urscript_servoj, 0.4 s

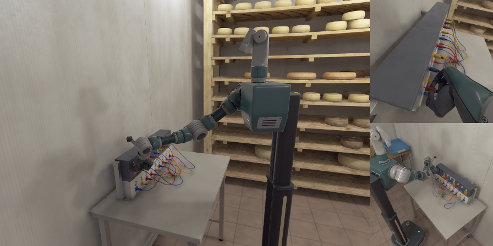R joints 51 -2 -44 48 0 -99 156, 673 -75 155, 48 2 -88, -40 -89 -24, 0, tips 17 36 106, 18 57 108, 6 45 63, -10 43 56, -22 42 51. Torso joints 866. Base. Camera 411 1027 733, -1 -96 -27, -100 1 -2
servoj([0.8859, -0.0286, -0.7731, 0.8384, 0.0068, -1.7274, 2.7150])
rq_move(255)
set_thumb([0.017, 0.036, 0.106])
set_index([0.018, 0.057, 0.108])
set_middle([0.006, 0.045, 0.063])
set_ring([-0.010, 0.043, 0.056])
set_little([-0.022, 0.042, 0.051])
set_torso([0.866])
set_base([0.000, 0.000, 0.0000])

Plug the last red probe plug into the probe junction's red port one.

servoj([0.9440, -0.0257, -0.8497, 0.7542, 0.0955, -1.6776, 2.7374])
rq_move(253)
set_thumb([0.023, 0.065, 0.083])
set_index([0.026, 0.029, 0.083])
set_middle([0.006, 0.045, 0.062])
set_base([0.000, 0.000, -0.0003])
